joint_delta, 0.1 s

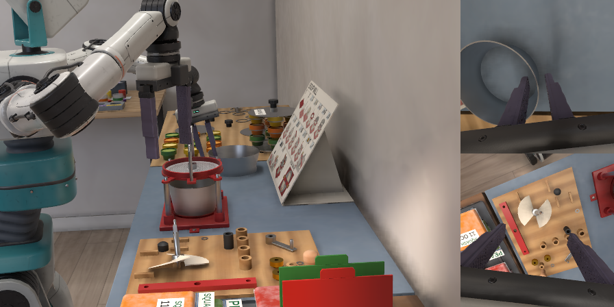R joints 120 75 -86 119 -66 114 -89, 326 -339 269, 0 0 -100, 66 75 0, 110. L joints 100 56 -112 90 -89 65 -69, 546 339 52, 21 -5 -98, -95 21 -21, 28. Torso joints 374. Base. Camera 150 -1562 571, 23 94 -26, 97 -25 -4

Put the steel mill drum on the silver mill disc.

L488495499492496488500500 B500500500
